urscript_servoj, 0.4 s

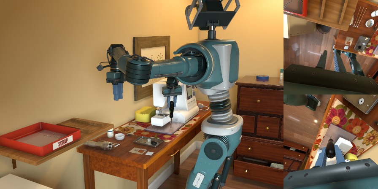R joints 64 44 -86 134 -121 106 139, 312 -179 947, 12 -24 -96, 78 63 -6, 25. L joints 91 77 -79 123 96 -99 46, 358 328 1095, 1 -1 -100, 1 -100 1, 24. Torso joints 470. Base. Camera -365 1397 1382, 48 -85 -21, -87 -49 -2
servoj([1.1213, 0.7672, -1.5088, 2.3405, -2.1063, 1.8488, 2.4203]) # right
rq_move(196) # right
servoj([1.5844, 1.3479, -1.3793, 2.1394, 1.6839, -1.7340, 0.8077]) # left
rq_move(199) # left
set_torso([0.470])
set_base([0.000, 0.000, 0.0000])

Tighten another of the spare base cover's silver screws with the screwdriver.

servoj([1.0962, 0.7670, -1.4733, 2.3405, -2.1063, 1.8707, 2.6915]) # right
rq_move(254) # right
servoj([1.5857, 1.3482, -1.3784, 2.1393, 1.6852, -1.7355, 0.8075]) # left
rq_move(198) # left
